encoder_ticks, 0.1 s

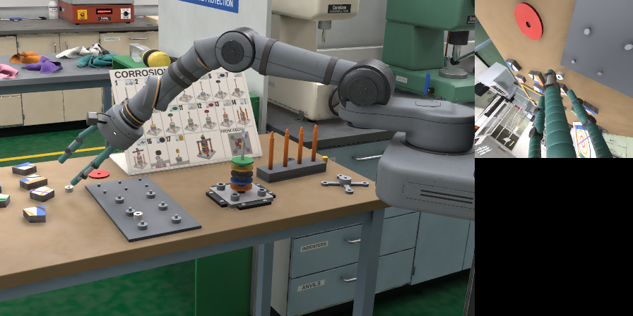R joints -5 3 72 57 56 14 18, 906 91 859, 68 20 -70, -68 -19 -71, 64. Torso joints 754. Camera -2 1298 1401, 34 -88 -32, -93 -37 3
1988,2086,2869,2697,2682,2208,2256,64,754

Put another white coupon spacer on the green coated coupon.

1959,2117,2938,2565,2483,2249,2439,64,754
